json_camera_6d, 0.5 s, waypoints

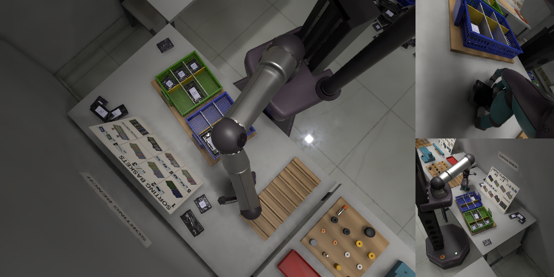R 138 174 1202, 0 17 99, 0 -99 17, 32, tips 15 15 108, 16 78 108, 7 44 63, -10 42 56, -22 42 51. Base. Camera 1972, 0 -16 -99
{"arm": {"position": [0.138, 0.174, 1.202], "rotation": [-1.000, -0.005, -0.003, 0.004, -0.986, 0.168], "gripper": 0.032, "thumb": [0.015, 0.015, 0.108], "index": [0.016, 0.078, 0.108], "middle": [0.007, 0.044, 0.063], "ring": [-0.010, 0.042, 0.056], "little": [-0.022, 0.042, 0.051]}, "base": [0.000, 0.000, 0.000]}

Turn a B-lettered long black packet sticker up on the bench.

{"arm": {"position": [0.138, 0.170, 1.185], "rotation": [-1.000, -0.005, -0.002, 0.005, -0.987, 0.163], "gripper": 0.016, "thumb": [0.016, 0.025, 0.108], "index": [0.017, 0.069, 0.106], "middle": [0.007, 0.045, 0.062], "ring": [-0.011, 0.042, 0.056], "little": [-0.022, 0.042, 0.051]}, "base": [0.000, 0.000, 0.000]}
